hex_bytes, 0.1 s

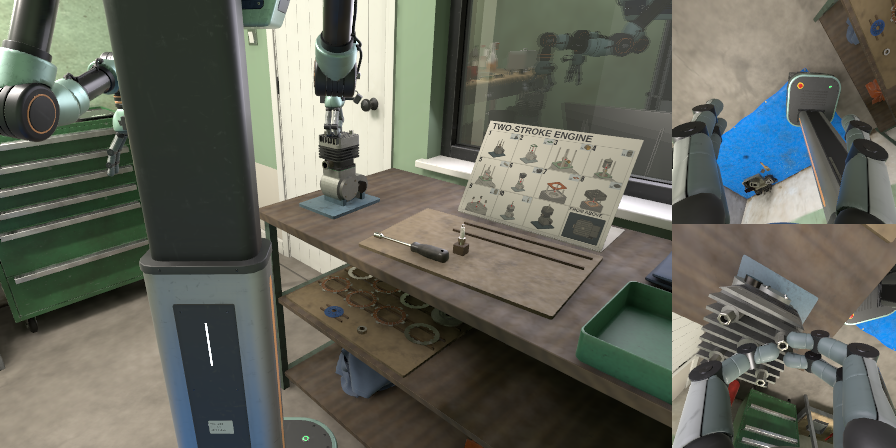R -7 303 1382, 0 100 0, -27 0 -96, 5, tips 0 -13 129, 12 11 131, -12 6 131. L -483 301 1070, 0 100 0, 100 0 -2, 126, tips 0 75 145, 12 -74 147, -12 -74 147. Base. Camera 540, -1 40 92, 100 2 0

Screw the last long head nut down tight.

800800800800800800FFF80084C7CB8007CB7D78007C37D7800800800800800800000800800800800800800800800800800800800
